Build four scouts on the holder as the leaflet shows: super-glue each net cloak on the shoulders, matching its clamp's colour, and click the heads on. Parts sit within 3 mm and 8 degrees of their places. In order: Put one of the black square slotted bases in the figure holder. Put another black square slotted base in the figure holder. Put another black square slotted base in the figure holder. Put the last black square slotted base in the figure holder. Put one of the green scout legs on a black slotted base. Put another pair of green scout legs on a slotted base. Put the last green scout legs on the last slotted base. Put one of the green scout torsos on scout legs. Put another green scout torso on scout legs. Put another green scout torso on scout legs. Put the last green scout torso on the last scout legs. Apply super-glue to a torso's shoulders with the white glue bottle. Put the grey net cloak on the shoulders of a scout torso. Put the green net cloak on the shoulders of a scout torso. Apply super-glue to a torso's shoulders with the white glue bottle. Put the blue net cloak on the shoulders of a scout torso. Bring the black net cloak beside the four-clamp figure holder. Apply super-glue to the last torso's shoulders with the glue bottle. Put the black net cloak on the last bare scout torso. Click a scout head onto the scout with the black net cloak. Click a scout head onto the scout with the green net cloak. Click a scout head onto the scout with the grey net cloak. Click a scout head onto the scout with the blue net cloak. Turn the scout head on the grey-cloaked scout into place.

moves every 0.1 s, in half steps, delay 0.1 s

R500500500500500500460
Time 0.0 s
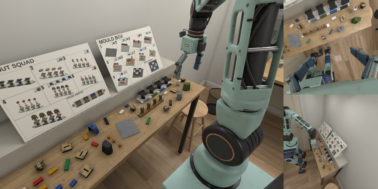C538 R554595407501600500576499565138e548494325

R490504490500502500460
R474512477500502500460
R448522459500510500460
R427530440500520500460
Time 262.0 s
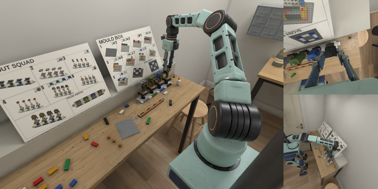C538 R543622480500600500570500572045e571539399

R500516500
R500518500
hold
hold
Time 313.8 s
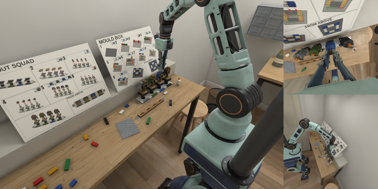C538 R531616465500600500570500571014e552508388

R495512504e491508503
R496510502e492506501
R499508502e493504503
R500508500
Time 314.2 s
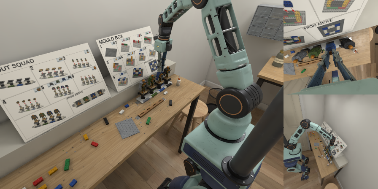C538 R530618465500600500570500571014e550509389

R500510500
hold
R500502500
hold
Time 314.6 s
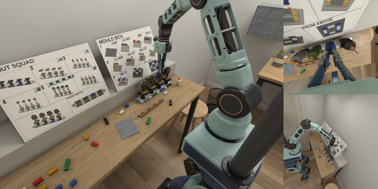C538 R530620465500600500570500571014e549510390

hold
R500508500
R500514500
R500516500
R501520498
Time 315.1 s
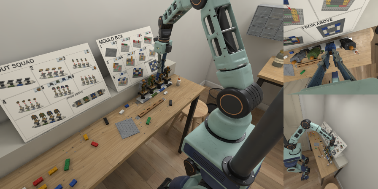C538 R530620465500600500570500571014e549510390

R501514498
R500506497
hold
hold
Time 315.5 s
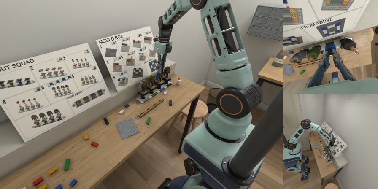C538 R530621465500600500570500571014e549510390

R500498500
R500492500
R500492500
hold
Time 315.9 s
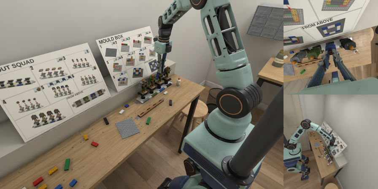C538 R530620465500600500570500571014e549510390

hold
R500500500
hold
R500504500
R499508502498500499500
R500508500
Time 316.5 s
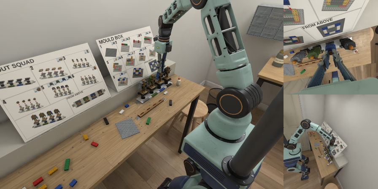C538 R530619465500600500570500571014e550510390

R500506500500500500510
R501504498500500500509
R500504500
hold
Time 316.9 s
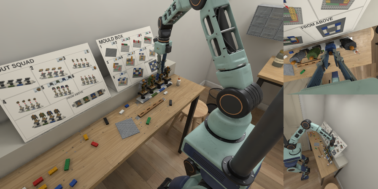C538 R530621465501600499570500571023e549510391

hold
hold
R500494500
R500488500
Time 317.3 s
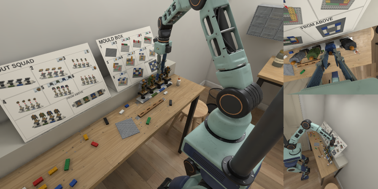C538 R530621465501600499570500571023e549510391

R500478500
R495472497500502500504
R480470479500512500500
R463474459500524500500
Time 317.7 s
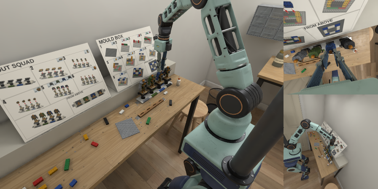C538 R530617465501600499570500571024e550509389

R438478435500540500500
R419484417500554500500
R411490407500560500500
R418498411500558500500
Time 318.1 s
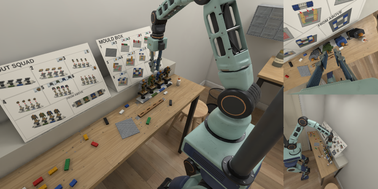C538 R517612452500600500587500549027e547505379

R438508432498544499500
R458516456498528499500
R478514480
hold
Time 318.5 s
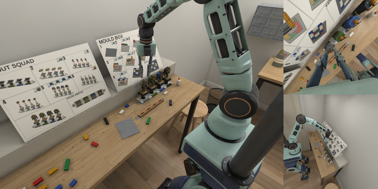C538 R503613437501600500598499517027e543503371

R500500500499500502500
hold
hold
R499508502
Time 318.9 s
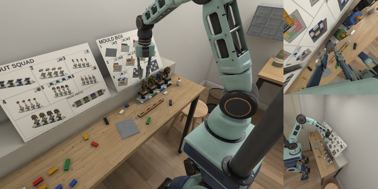C538 R502614437500600500599500516027e543503371

R499518504
R500524503
R500520500
R500516500
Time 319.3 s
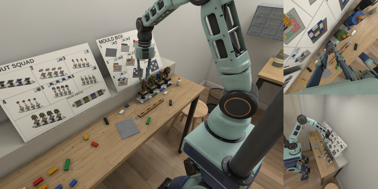C538 R502617437500600500599500516027e542504372

R500512500
hold
R500502500
R500500500500500500480
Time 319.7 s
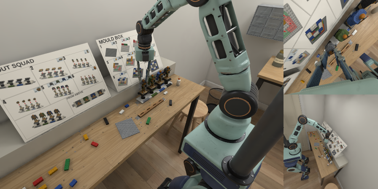C538 R502620437500600500599500516027e541505372

hold
hold
hold
hold
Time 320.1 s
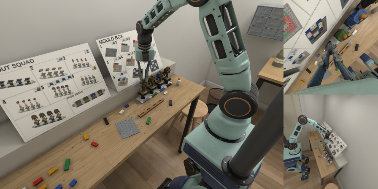C538 R502620437500600500599500516014e541505373

hold
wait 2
R500502500500496500500
R500504500500492500500
R500504500500486500500
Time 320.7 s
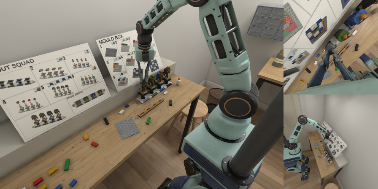C538 R502620437500600500598500518014e541505373

R500504500500480500500
R500504500500476500500
R500504500500476500500
R500504500500478500500
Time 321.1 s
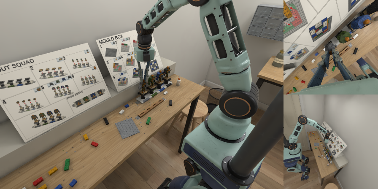C538 R502620437500600500595500532014e542505373

R500502500500482500500
R500502500500488500500
hold
hold
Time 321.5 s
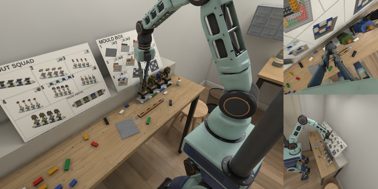C538 R502620437500600500590500543014e542505374

R500504500500492500500
R500504500500484500500
R500502500500476500500
R500502500500470500500
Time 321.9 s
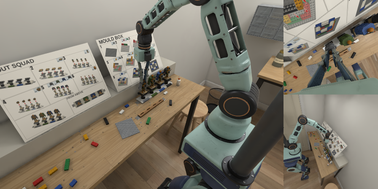C538 R502620437500600500587500550014e543505374

R500504500500468500500
R500504500500468500500
R500502500500468500500
R500502500500468500500
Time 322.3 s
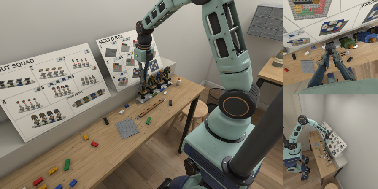C538 R502620437500600500573500568014e544505375

R500502500500472500500
R500502500500478500500
hold
hold
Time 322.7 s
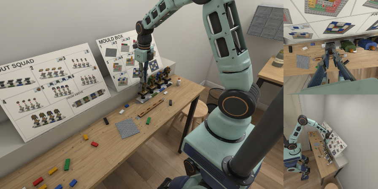C538 R502620437500600500559500581014e545504376

hold
R500502500500504500500
R500502500500512500500
R500502500500518500500
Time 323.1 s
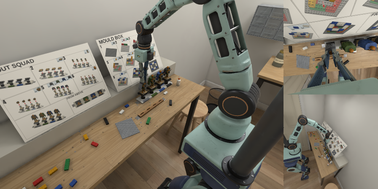C538 R502620437500600500561500579014e545504376

R500504500500520500500
R500504500500514500500e492502494
hold
hold
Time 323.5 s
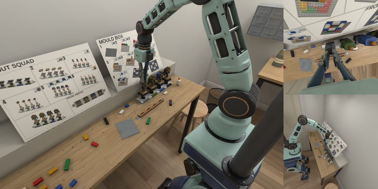C538 R502620437500600500570500572014e544505375

hold
R500502500500492500500
R500502500500484500500
R500502500500476500500
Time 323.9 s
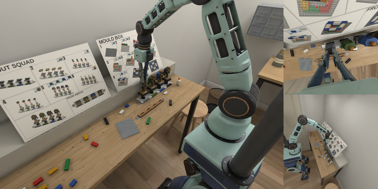C538 R502620437500600500568500573014e544505375

R500502500500472500500
R500502500500474500500
R500502500500482500500
R500502500500490500500
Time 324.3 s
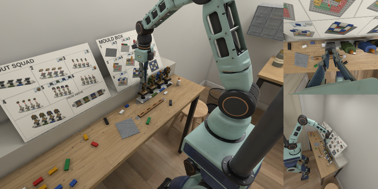C538 R502620437500600500554500584014e544504375

hold
R500502500500506500500
R500502500500516500500
R500502500500524500500
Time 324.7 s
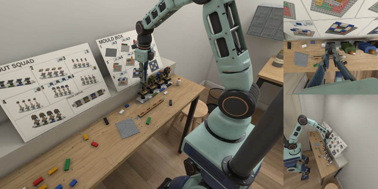C538 R502620437500600500553500584014e545504375

R500502500500528500500
R500504500500524500500
R500504500500518500500
hold
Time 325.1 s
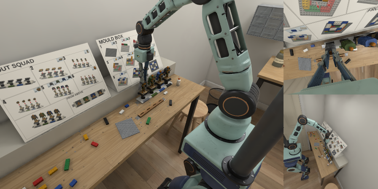C538 R502620437500600500568500574014e544504375

R500502500500504500500
hold
hold
R499500502498496499500
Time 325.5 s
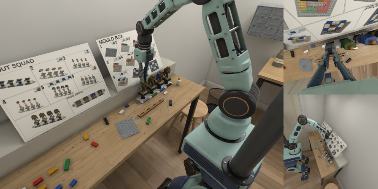C538 R502620437500600500570500571014e544504374

R499496502498492499500
R500494500
R500492500
R500494500
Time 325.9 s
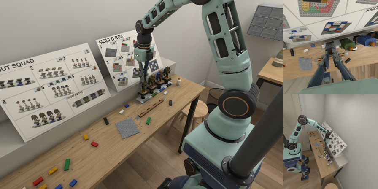C538 R502619437501600500568500574014e544504375

hold
hold
R500504500
R500510500
R500510500
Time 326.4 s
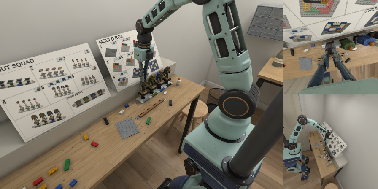C538 R502619437500600500567500574014e544504375

R500508500498500499510
R500504500498500499509
hold
hold
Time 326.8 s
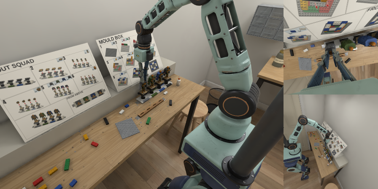C538 R502620437501600499568500574018e543505375

hold
hold
R500494500
R500488500
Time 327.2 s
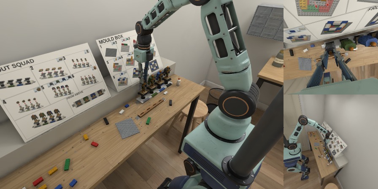C538 R502620437501600499568500574023e543505376

R500478500
R503472500500500500540
R527472499500500500540
R560474501502500501540
